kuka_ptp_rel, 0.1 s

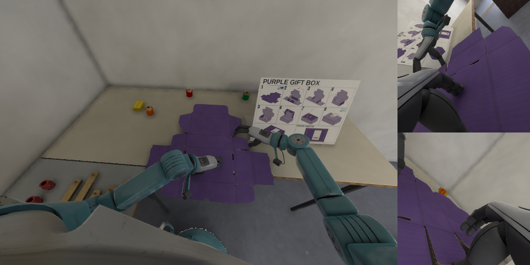R joints 43 17 -30 62 96 -54 -77, 588 -62 817, 20 51 -84, 31 78 55, 64, tips 15 7 124, 21 86 125, 4 85 125. L joints 12 21 -39 125 12 -69 -5, 396 62 795, 22 5 -98, -64 76 -10, 96, tips 15 13 123, 21 -106 124, 4 -106 125. Torso joints 284. Base. Head 17 50. Camera 150 23 1335, 61 19 -77, 30 -96 0

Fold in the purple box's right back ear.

R: PTP_REL {A1 -0.01, A2 0.01, A3 -0.02, A4 0.06, A5 -0.03, A6 0.02, A7 0.05}
R: GRIP(62.7)
L: PTP_REL {A1 -0.04, A2 0.02, A3 0.00, A4 0.13, A5 -0.03, A6 -0.07, A7 0.03}
